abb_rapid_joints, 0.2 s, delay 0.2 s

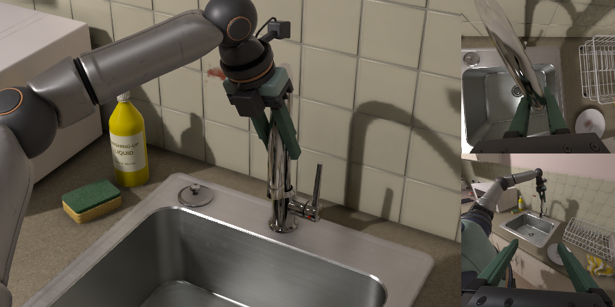R joints 74 47 -3 139 -64 84 26, 248 -93 1319, 29 87 -40, 95 -31 2, 80. L joints -39 115 50 66 104 -85 -139, 497 542 1184, 34 5 -94, 67 -71 20, 24. Torso joints 392. Camera 187 -329 1779, 22 81 -55, 96 -27 -2
T_ROB_R: MoveAbsJ [73.5,46.8,-3.3,139.1,-64.5,83.5,26.0], vmax, fine, tool0;
T_ROB_R: g_MoveTo 80.0;
T_ROB_L: MoveAbsJ [-39.2,115.5,50.3,65.5,103.5,-85.2,-139.2], vmax, fine, tool0;
T_ROB_L: g_MoveTo 23.6;
Set_torso [391.9];

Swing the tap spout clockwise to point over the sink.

T_ROB_R: MoveAbsJ [73.6,46.9,-3.2,139.1,-64.4,83.6,26.1], vmax, fine, tool0;
T_ROB_L: MoveAbsJ [-33.3,107.1,50.8,67.1,103.0,-91.4,-160.3], vmax, fine, tool0;
T_ROB_L: g_MoveTo 0.0;
